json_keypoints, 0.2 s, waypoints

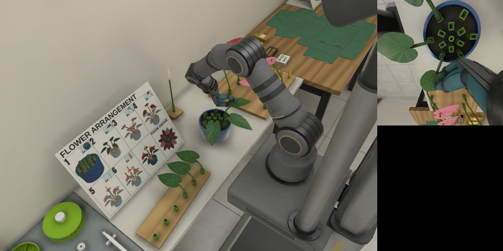R 374 -177 137, -73 -62 -29, 30 9 -95, 0, tips 12 32 105, 18 42 105, 4 44 104. Base. Camera -72 602 980, 45 -50 -74, -79 -61 -7
{"arm": {"points": [461.3, -102.3, 172.4, 370.8, -177.4, 146.9, 376.8, -175.6, 128.0], "thumb": [12.0, 31.6, 104.6], "index": [17.9, 42.2, 104.6], "middle": [4.2, 43.8, 104.4]}, "base": [0.0, 0.0, 0.000]}

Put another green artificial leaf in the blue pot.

{"arm": {"points": [476.7, -107.8, 176.8, 386.1, -182.9, 151.3, 392.1, -181.1, 132.3], "thumb": [12.0, 30.1, 104.6], "index": [17.8, 42.2, 104.4], "middle": [4.2, 44.6, 104.5]}, "base": [0.2, 0.0, 0.000]}
